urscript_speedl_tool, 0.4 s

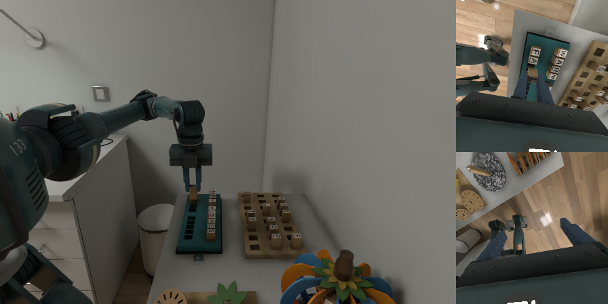R -208 142 -50, 0 100 0, -22 0 -97, 110. L -93 357 643, 1 100 0, 100 -1 3, 19. Base. Camera 432, 0 36 93, 100 -1 0

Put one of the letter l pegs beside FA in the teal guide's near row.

speedl(in_tool([0.000, 0.000, 0.000, 0.00, 0.00, 0.00]), a=5) # right
rq_move(0) # right
speedl(in_tool([0.008, -0.006, 0.046, 0.00, 0.00, 0.00]), a=5) # left
rq_move(232) # left
set_base([0.000, 0.000, 0.000])
